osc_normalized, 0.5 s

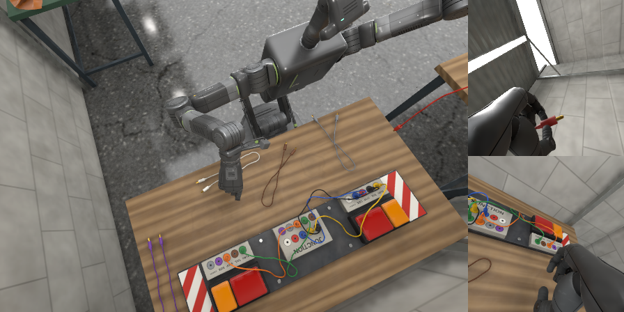R 422 -470 1042, 0 0 -100, 92 -38 0, 15, tips 17 26 107, 17 68 108, 6 43 74, -10 40 66, -22 39 59. L 423 130 1541, 93 -35 -14, 21 79 -57, 2, tips 18 -34 106, 18 -57 108, 6 -46 62, -10 -43 55, -22 -42 50. Base. Camera 552 -508 1781, -30 9 -95, 40 91 -4

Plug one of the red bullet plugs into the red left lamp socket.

[-0.002, -0.001, 0.000, 0.000, 0.000, 0.000, 0.69, 0.000, 0.000, 0.000, 0.000, 0.000, 0.000, 0.000, 0.000, 0.000, 0.000, 0.000, 0.000, 0.000, 0.000, 0.000, 0.034, -0.022, -0.316, 0.009, -0.003, 0.027, 0.99, 0.000, 0.000, 0.000, 0.000, 0.000, 0.000, 0.000, 0.000, 0.000, 0.000, 0.000, 0.000, 0.000, 0.000, 0.000, 0.000, 0.000, 0.000]
